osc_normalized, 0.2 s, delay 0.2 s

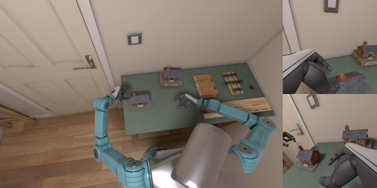R 445 -82 124, -13 83 -54, 99 11 -6, 23, tips 15 20 124, 15 73 126, 7 43 74. L 541 242 162, 0 -68 -74, -100 -2 1, 22, tips 15 -21 124, 15 -72 125, 7 -44 70. Base. Camera 130 224 1026, 42 -8 -90, -14 -99 2

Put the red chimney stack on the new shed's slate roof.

[0.000, 0.000, 0.000, 0.000, 0.000, 0.000, 0.52, 0.000, 0.000, 0.000, 0.000, 0.000, 0.000, 0.000, 0.000, 0.000, -0.146, 0.131, 0.025, -0.001, 0.004, 0.004, 0.53, 0.000, 0.000, 0.000, 0.000, 0.000, 0.000, 0.002, 0.001, 0.006, 0.000, 0.000, 0.000]
